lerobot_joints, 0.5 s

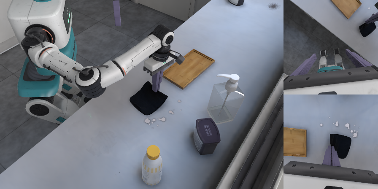R joints 93 50 -80 81 -90 107 84, 506 -342 54, -7 -4 -100, -79 -61 8, 3. L joints 135 1 -96 75 134 -97 74, 369 -51 242, 0 0 -100, 0 -100 0, 128. Torso joints 267. Camera 365 -1037 816, 8 66 -75, 99 -12 0
{"right_j1.pos": 93.0, "right_j2.pos": 50.1, "right_j3.pos": -79.9, "right_j4.pos": 81.5, "right_j5.pos": -90.1, "right_j6.pos": 107.2, "right_j7.pos": 84.0, "right_grip.pos": 2, "left_j1.pos": 134.5, "left_j2.pos": 1.4, "left_j3.pos": -96.0, "left_j4.pos": 74.6, "left_j5.pos": 134.2, "left_j6.pos": -97.5, "left_j7.pos": 73.8, "left_grip.pos": 100, "t1.pos": 266.8}

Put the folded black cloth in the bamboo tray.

{"right_j1.pos": 95.3, "right_j2.pos": 34.7, "right_j3.pos": -83.3, "right_j4.pos": 62.4, "right_j5.pos": -91.1, "right_j6.pos": 103.4, "right_j7.pos": 79.4, "right_grip.pos": 0, "left_j1.pos": 134.6, "left_j2.pos": 1.3, "left_j3.pos": -95.9, "left_j4.pos": 74.4, "left_j5.pos": 134.2, "left_j6.pos": -97.6, "left_j7.pos": 73.8, "left_grip.pos": 100, "t1.pos": 265.8}
